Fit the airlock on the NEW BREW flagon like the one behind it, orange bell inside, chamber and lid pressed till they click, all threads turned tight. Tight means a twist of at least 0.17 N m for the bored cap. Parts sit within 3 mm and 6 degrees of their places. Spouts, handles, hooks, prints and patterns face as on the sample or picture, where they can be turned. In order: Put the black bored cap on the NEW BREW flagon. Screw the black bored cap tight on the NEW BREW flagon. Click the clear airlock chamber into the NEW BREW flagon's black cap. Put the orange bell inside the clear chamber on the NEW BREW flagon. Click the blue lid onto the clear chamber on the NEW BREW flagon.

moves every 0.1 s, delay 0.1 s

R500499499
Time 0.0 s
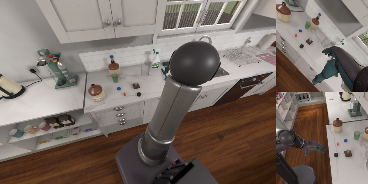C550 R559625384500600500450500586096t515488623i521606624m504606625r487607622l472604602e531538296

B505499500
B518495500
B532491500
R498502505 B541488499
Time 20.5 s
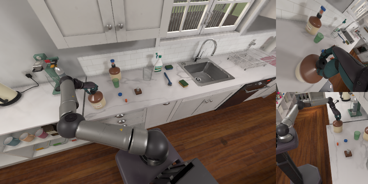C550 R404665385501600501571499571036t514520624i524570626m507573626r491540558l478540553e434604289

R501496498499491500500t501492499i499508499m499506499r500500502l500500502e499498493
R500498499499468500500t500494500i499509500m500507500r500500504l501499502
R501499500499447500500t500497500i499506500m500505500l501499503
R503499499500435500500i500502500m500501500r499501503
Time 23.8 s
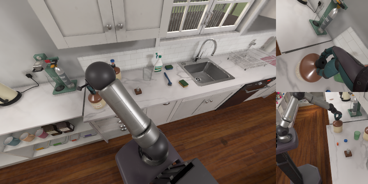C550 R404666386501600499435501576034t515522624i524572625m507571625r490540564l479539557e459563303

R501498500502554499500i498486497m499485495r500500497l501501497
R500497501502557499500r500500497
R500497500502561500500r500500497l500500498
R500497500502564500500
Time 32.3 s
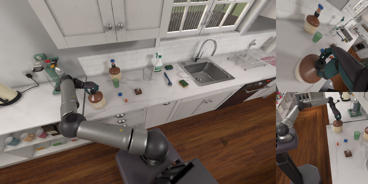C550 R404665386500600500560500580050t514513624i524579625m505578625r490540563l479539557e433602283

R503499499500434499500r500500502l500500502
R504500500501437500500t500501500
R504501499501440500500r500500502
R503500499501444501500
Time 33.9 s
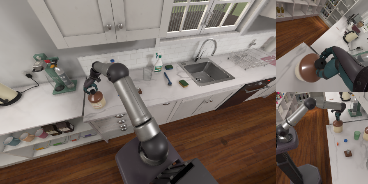C550 R404665386501600501413501451042t515518624i524575625m506574625r490540566l478539559e478580338

Rt500504500i500495500m501495500
Rt500504500i500495500m500500499
R502501500500503500500t501506499i500497499m500496498r500501499
R502503500500511500500t502522494i499490497m499488496r500501498l501500498
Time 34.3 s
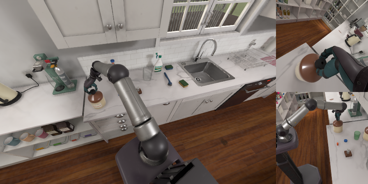C550 R404665386501600501414501449037t515520625i524572626m506573625r490540566l478539559e478581339

R502504500500518500500t503531490i498485496m499484495r500500497
R502506500500523500500t503531490i498484496m499484495r500500497l501500497
R502507500500528500500t503534487i498483495m500482493r500500497
R502508500500536500500t504538485i498481494m500480492r500500497l500500498
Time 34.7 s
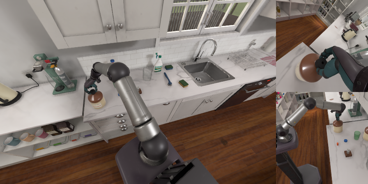C550 R403666386500600500405501468033t515523624i524571625m506571625r491540563l479539557e479575336

R502508500500541500500t504539484i497480494m499479492r500500497l500500498
R502508500501541500500r500500497l500500498
R502508500501539500500r499500497l500501498
R502508500500537500500
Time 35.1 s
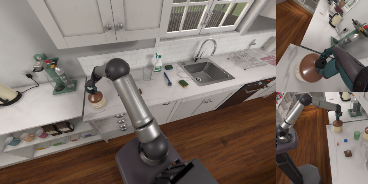C549 R403666386500600501401500513033t516523624i524570625m505571624r491540559l479539554e478566329

R502508500500536500500r500501498l500501498e476489467
R502508500500536500500
R502508500500536499500
R502509500500536499500r499501499l500501499
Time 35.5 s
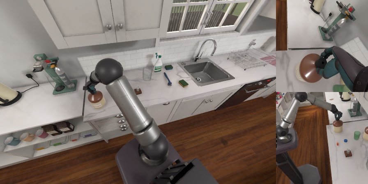C549 R403666386500600500415500553033t516523624i523570625m505571624r490541557l478541552e469562316

R503509500500536499500
R503509500500536500500
R503509500500536500500r500502499
R503508500501536499500
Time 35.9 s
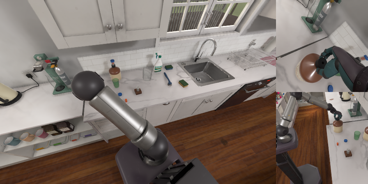C549 R403666387500600500444500583033t515523624i523570625m505571624r490542556l478542551e453567298

R503508500501533499500
R501500501500500500500
hold
hold
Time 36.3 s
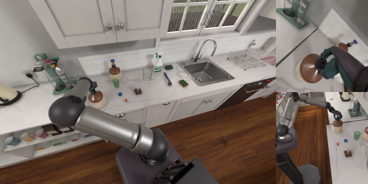C549 R404666387500600500463500593033t512522624i524569625m505571625r490543556l478542551e449571293

Rt505541483m501481492
hold
hold
R501503499500504500500
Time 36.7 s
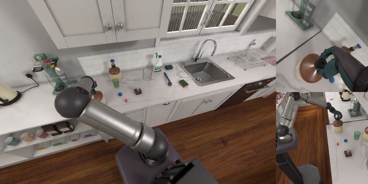C550 R404666387500600500458500591033t515522624i523570625m506570624r490543556l478542551e449570293

R501507499500509500500t502541483m499481493
R501508499500514500500
R501508499500517500500
R502508500500519499500
